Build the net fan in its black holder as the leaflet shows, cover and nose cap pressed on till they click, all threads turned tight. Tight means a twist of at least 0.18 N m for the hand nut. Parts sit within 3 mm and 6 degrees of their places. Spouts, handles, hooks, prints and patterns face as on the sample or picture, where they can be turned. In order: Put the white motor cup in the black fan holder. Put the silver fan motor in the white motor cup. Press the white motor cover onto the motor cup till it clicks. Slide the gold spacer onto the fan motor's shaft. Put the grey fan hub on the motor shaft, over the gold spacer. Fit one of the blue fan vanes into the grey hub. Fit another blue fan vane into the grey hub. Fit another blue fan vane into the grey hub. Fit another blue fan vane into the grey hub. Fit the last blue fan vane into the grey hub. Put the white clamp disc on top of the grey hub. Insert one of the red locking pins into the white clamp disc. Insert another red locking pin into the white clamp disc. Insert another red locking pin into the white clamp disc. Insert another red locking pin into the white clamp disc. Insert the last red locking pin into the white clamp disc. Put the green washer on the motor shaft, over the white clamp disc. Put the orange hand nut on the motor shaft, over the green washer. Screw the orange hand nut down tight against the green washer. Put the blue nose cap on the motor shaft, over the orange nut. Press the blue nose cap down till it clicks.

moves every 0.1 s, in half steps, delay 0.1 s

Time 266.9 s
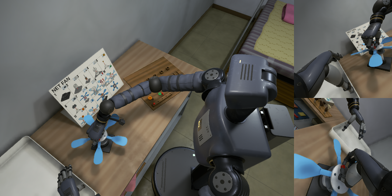C555 R444739351487599502455496411004t518533606i518558608m507545563r490542556l478542551e521701421 L426732302490582556560550438096t515512623i521394624m504394625r487393622l472396602e519700237

R501498502t500495500i499504500
R501494502i499505500m500499505r500500503l501498502
R500486500m500499506r500499504l500498505
R500476500t500501500i500502500m500500506r500500505l501498505
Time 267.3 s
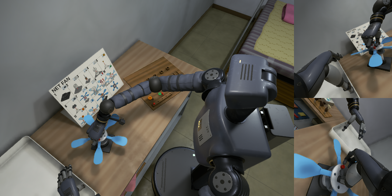C555 R444739351487599502455496411011t518528606i518563608m507544566r490542558l479540552e521701421 L426732302490582556560550438096t515512623i521394624m504394625r487393622l472396602e519700237

R500470500m500500506r500499504l500499502
R500468500m499499505r500500503l500500502e492482506
R502478499499500498500l500500502
Rr500500502
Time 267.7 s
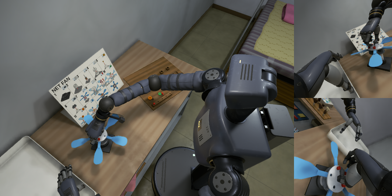C555 R444733351486599502455496411010t518529606i518565608m506543573r490541563l478539557e520698422 L426732302490582556560550438096t515512623i521394624m504394625r487393622l472396602e519700237

Rm500500501r500500502l501500502
hold
Rr500500501
Rt500497505i499504506l500500501
Rt500487514i497516515r500499501
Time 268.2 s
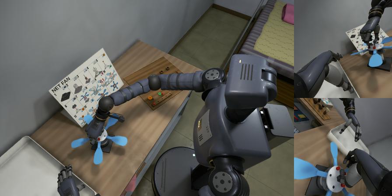C555 R444732351487599502454496411010t518529607i518565608m506543574r490541565l479539559e520698422 L426732302490582556560550438096t515512623i521394624m504394625r488393622l472396602e519700237

Rt501472517i497531516
Rt499467511i499533507
Rt499473503
Rt497486498i501509498
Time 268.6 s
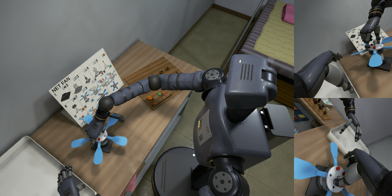C555 R444732351487599502454496411053t518502624i514596625m506543574r490541566l479539560e520698422 L426732302490582556560550438096t515512623i521394624m504394625r487393622l472396602e519700237

hold
hold
hold
Rt500499500
hold
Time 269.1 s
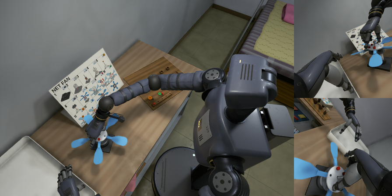C555 R444732351487599502454496411071t515488623i515605623m506543574r490541566l479539560e520698422 L426732302490582556560550438096t515512623i521394624m504394625r487393622l472396602e519700237

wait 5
R511488512t500512502i500488502
R523476526t500518502i500482502
R540480545498500496500t500516501i500484501
R554492559496500493500t500512500i500488500
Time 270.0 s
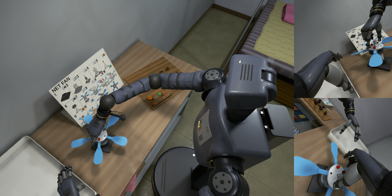C555 R446730354487599502454496411056t515498625i515594625m506543574r490541566l479539560e521697425 L426732302490582556560550438096t515512623i521394624m504394625r487393622l472396602e519700237

R565502574497500490500t500512500i500488500
R572510579497498490500t500514500i500488500
R574516583496498488500t500512500i500488500
R574520583495500487500t500509500i500488500
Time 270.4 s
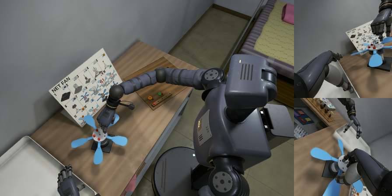C555 R457729366492600500454496411034t515512625i515579625m506543574r490541566l479539560e531699440 L426732302490582556560550438096t515512623i521394624m504394625r487393622l472396602e519700237

R574520583495500487500t500509500i500488500
R573522581496498488500t500510500i500495500
R573522581496498488500t500510500i500494500
R574522583496498488500t500503499i500494499e581474559
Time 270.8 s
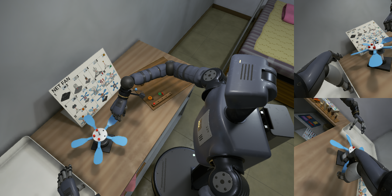C555 R476734386501600496455497411012t515527625i516564626m506543574r490541566l479539560e548699454 L426732302490582556560550438096t515512623i521394624m504394625r487393622l472396602e519700237

R574522583495500487500t500502500i500497500
R573522581495500487500t500503499i500497499
R573522581496498488500t500508498i501494498m500500498r500500498l500500498
R575522580496498488500t500501500i500501500m500501500r500499500l501500500
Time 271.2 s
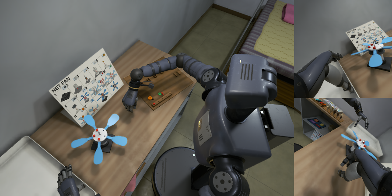C555 R492739403509599493455498411004t515532624i516560625m506543574r490541566l479539560e565693466 L426732302490582556560550438096t515512623i521394624m504394625r487393622l472396602e519700237

R575522580496498488500m500500501r500500501
R575520580496498488500i499504501m500500501l500500501
R576520579496500488500
R578522578496500488500
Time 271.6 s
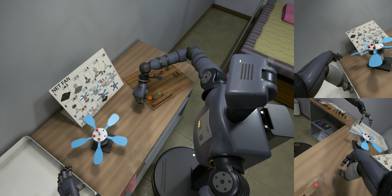C555 R508743420517598490456499410003t515534624i516560625m506544574r490540566l479539560e581683473 L426732302490582556560550438096t515512623i521394624m504394625r487393622l472396602e519700237

R578524578495498487500
R577526577495498487500
R577530572496498488500
R575532569497500490500
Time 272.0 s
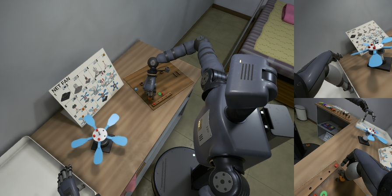C555 R525748437525596487456499410003t515534624i516560625m506544574r490540566l479539560e590669476 L426732302490582556560550438096t515512623i521394624m504394625r487393622l472396602e519700237

R566534560498500492500
R552536547
R534536529
R520532516
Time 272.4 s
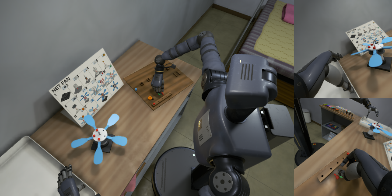C555 R539755449530594485456500410003t515534624i516560625m506544574r490540566l479539560e592662476 L426732302490582556560550438096t515512623i521394624m504394625r487393622l472396602e519700237

R510518506
hold
R500500500
hold
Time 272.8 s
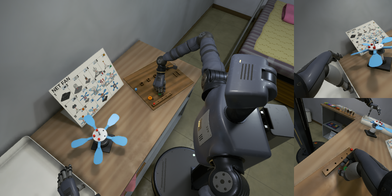C555 R542759451530594485456500410003t515533624i516560625m506544574r490540566l479539560e593663476 L426732302490582556560550438096t515512623i521394624m504394625r487393622l472396602e519700237

hold
R500512500
R502524499
R502524499
R502516499
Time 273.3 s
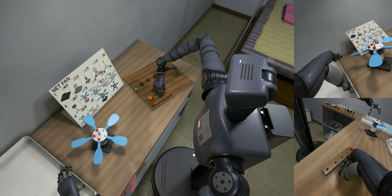C555 R542762451530594485456500410003t515533624i516560625m506544574r490540566l479539560e592666476 L426732302490582556560550438096t515512623i521394624m504394625r488393622l472396602e519700237

R500508500
hold
hold
Rt499504500i500497500
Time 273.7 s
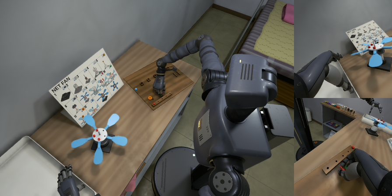C555 R542764451530594485456500410004t516533624i516560625m506544574r490540566l479539560e592668476 L426732302490582556560550438096t515512623i521394624m504394625r487393622l472396602e519700237

Rt499505500i500496500
Rt499505500
Rt499506499i500496500
Rt499507499i500496500
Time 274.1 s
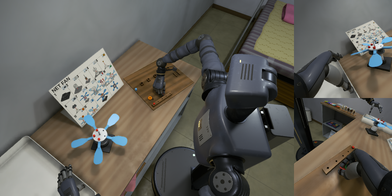C555 R542764452530594485456500410000t516535625i516557625m506543574r490540566l479539560e592667476 L426732302490582556560550438096t515512623i521394624m504394625r488393622l472396602e519700237

Rt500506499i501496500
Rt500504499i501498499
Rt500507498i501495498m500500497r500500497l500500498
Rl501500497
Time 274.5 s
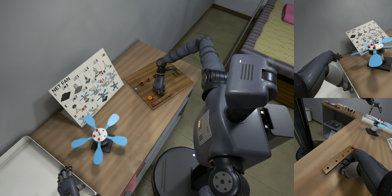C555 R542764452530594486456500410000t516537625i517555626m506543574r490540566l479539560e592667476 L426732302490582556560550438096t515512623i521394624m504394625r487393622l472396602e519700237

Rt500508497i501494498m500500497r500500497
Rm500500497r500500497l501501497
Rm500500497r500500497
Rm500500497l500501498
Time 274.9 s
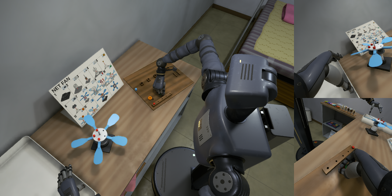C555 R542764451530594485456500410000t516538625i517554625m506544570r490540562l479539556e592667476 L426732302490582556560550438096t515512623i521394624m504394625r487393622l472396602e519700237

Rm500500497r500501498l500501498
R502500504
R503500510
R507500517
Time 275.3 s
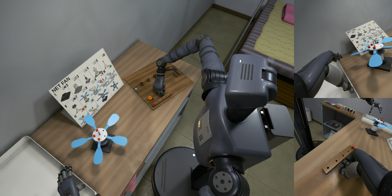C555 R542764452530594485456500410000t516539624i517554625m506544566r490541560l479541554e592667476 L426732302490582556560550438096t515512623i521394624m504394625r487393622l472396602e519700237

R509500520t500505499i500496499
R510500527m500500501l500500501
R511500528r499500501
R512502530
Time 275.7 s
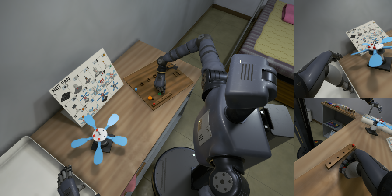C555 R543764456530594485456500410000t515541624i517553625m506544566r490541559l479541554e592667476 L426732302490582556560550438096t515512623i521394624m504394625r487393622l472396602e519700237

R511502528m500500501
R509504529l500499500
R509504525
R508504519t500503499i501496499
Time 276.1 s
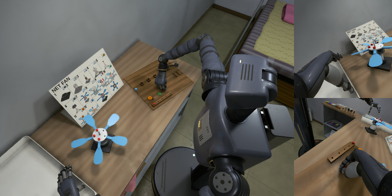C555 R546764462530594485456500410000t515541624i517553625m506544568r490541560l478540555e592666476 L426732302490582556560550438096t515512623i521394624m504394625r487393622l472396602e519700237

R506504515t500504499i501494498m500500499r500500499
Rl501501499
Rr500501499
Rt500502499i500496498l501500500
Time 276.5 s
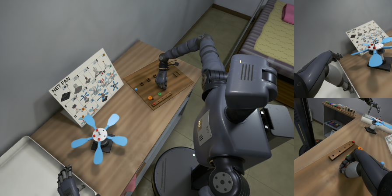C555 R546764464530594485456499410000t515542624i517554626m506544567r490541560l478541554e593666476 L426732302490582556560550438096t515512623i521394624m504394625r487393622l472396602e519700237

Ri500496499
R502504504m500500501r500500501
Rl500500501
hold
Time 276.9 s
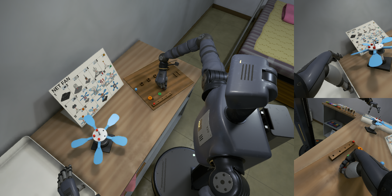C555 R546764464530594485456500410000t515542624i516554626m506544568r490542560l479540554e593666476 L426732302490582556560550438096t515512623i521394624m504394625r487393622l472396602e519700237

R500502500500500500500
hold
hold
hold
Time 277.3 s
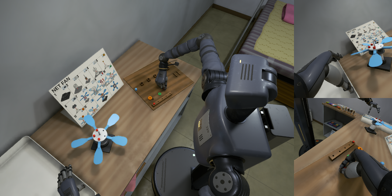C555 R546764464530594485456499410000t515541624i516553626m506544568r490542560l478540555e593666476 L426732302490582556560550438096t515512623i521394624m504394625r487393622l472396602e519700237

R501502502
hold
Rt501502500i501497499m500500501
Rt500498500i500501499m500500503r500500502l500500502
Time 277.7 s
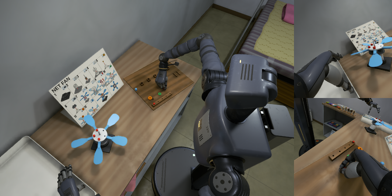C555 R546764464530594485456499410000t515541624i516553626m506544568r490542560l478540555e593666476 L426732302490582556560550438096t515512623i521394624m504394625r487393622l472396602e519700237

Rt500494501i499506500m500500505r500500503
Rt500493500i499507500m500500505r500500502
Ri499506500m500500502r500500502l500500502
Rt500497500i499505500m500500501r500500502
